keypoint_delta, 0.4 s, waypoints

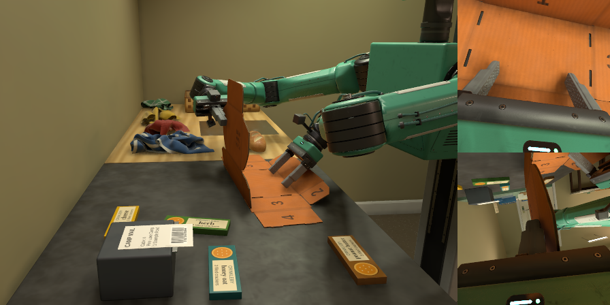R -17 222 1079, 33 31 -89, 94 0 34, 0. L 144 364 1016, -70 70 -14, -20 0 98, 103. Base. Camera 382, 0 28 96, 100 0 0

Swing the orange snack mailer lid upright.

R579505512502515506501515507 L497512498505505501505504501 B500500500
